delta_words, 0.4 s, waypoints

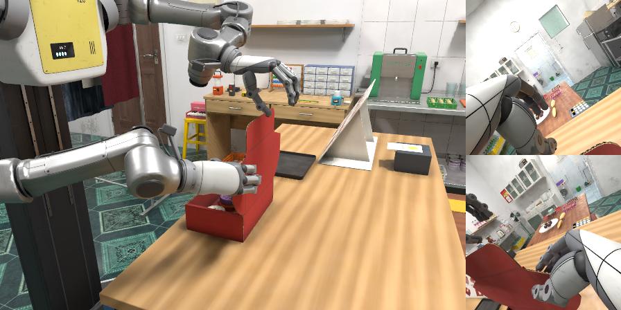R 16 319 742, 36 34 87, 92 2 -39, 23, tips 15 30 135, 25 69 136, 6 70 135, -11 71 131. L 103 185 812, 45 87 -20, -80 49 35, 49, tips 13 -18 134, 25 -83 135, 6 -84 135, -12 -85 131. Base. Camera 1366, -1 35 94, 100 1 0

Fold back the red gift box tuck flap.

R right 15 down 3 away 33 tipaway 0 close 17t502509500i500490500m500492500r500492500 L right 0 close 1t500499500i500500500m500499500r500500500 B500500500
